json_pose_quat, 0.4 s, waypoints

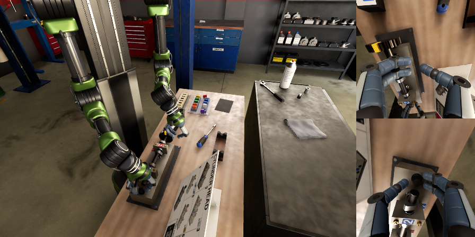R 483 -242 894, -2 -5 -100, -63 -77 5, 29, tips 0 -24 145, 12 23 147, -12 23 146. L 398 35 953, 0 0 -100, 97 26 0, 14, tips 0 16 130, 12 -16 131, -12 -14 130. Base. Camera 907 -402 1599, -59 52 -62, 68 73 -2
{"right": {"position": [0.483, -0.242, 0.894], "rotation": [0.028, 0.941, -0.337, -0.002], "gripper": 0.029, "thumb": [0.000, -0.024, 0.145], "index": [0.012, 0.023, 0.147], "middle": [-0.012, 0.023, 0.146]}, "left": {"position": [0.398, 0.035, 0.953], "rotation": [0.002, 0.609, 0.793, -0.001], "gripper": 0.014, "thumb": [0.000, 0.016, 0.130], "index": [0.012, -0.016, 0.131], "middle": [-0.012, -0.014, 0.130]}, "base": [0.000, 0.000, 0.000]}

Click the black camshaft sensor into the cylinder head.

{"right": {"position": [0.483, -0.242, 0.910], "rotation": [0.024, 0.941, -0.337, -0.002], "gripper": 0.049, "thumb": [0.000, -0.036, 0.145], "index": [0.012, 0.035, 0.146], "middle": [-0.012, 0.035, 0.147]}, "left": {"position": [0.390, 0.042, 0.963], "rotation": [0.000, 0.610, 0.792, 0.002], "gripper": 0.031, "thumb": [0.000, 0.028, 0.130], "index": [0.012, -0.028, 0.131], "middle": [-0.012, -0.027, 0.131]}}
